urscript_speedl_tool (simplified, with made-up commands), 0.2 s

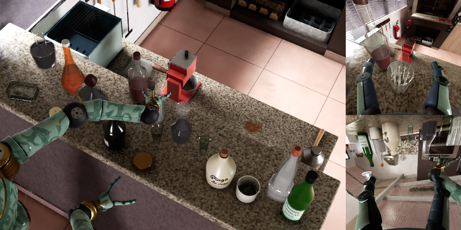R -107 1473 740, 83 5 55, -55 0 83, 83, tips 0 -50 96, 0 49 97. L -15 1441 1128, 12 40 91, 99 0 -14, 83, tips 0 50 96, 0 -49 97. Camera 1630, 3 81 58, 100 -3 0

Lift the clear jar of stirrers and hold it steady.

right: speedl(in_tool([0.071, 0.007, 0.004, 0.00, 0.00, 0.00]), a=5)
right: rq_move(0)
right: set_thumb([0.000, 0.000, 0.000])
right: set_index([0.000, 0.000, 0.000])
left: speedl(in_tool([-0.067, -0.004, 0.028, 0.00, 0.00, 0.00]), a=5)
left: rq_move(0)
left: set_thumb([0.000, 0.000, 0.000])
left: set_index([0.000, 0.000, 0.000])
